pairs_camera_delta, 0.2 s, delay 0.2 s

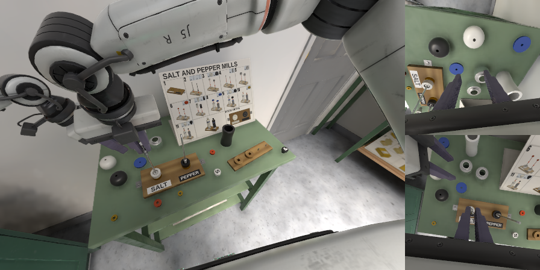R -164 35 375, -11 46 88, 91 -30 28, 11. L -302 34 496, 27 49 83, -63 -56 54, 55. Base. Camera 469, 0 -69 -72

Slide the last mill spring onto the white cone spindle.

R: position x=+0 y=+52 z=+54 rotation rx=+0.1 ry=-0.1 rz=+0.0 grip=-2 | L: position x=+0 y=+0 z=+0 rotation rx=-0.1 ry=-0.1 rz=+0.0 | base forward=+0 left=+0 turn_left=+0.0
